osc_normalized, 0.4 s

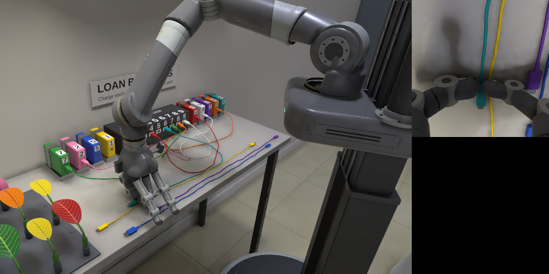R 531 158 5, -6 3 -100, -87 49 6, 2, tips 0 -14 158, 30 125 157, 0 12 160, -30 125 156. Base. Camera 224 848 608, 16 -88 -46, -97 -22 8

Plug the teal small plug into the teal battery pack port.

[-0.003, 0.002, 0.083, 0.000, 0.000, 0.000, 1.00, 0.000, 0.024, -0.016, 0.000, 0.000, 0.000, 0.000, -0.040, -0.021, 0.000, -0.006, 0.006, 0.000, 0.000, 0.000]
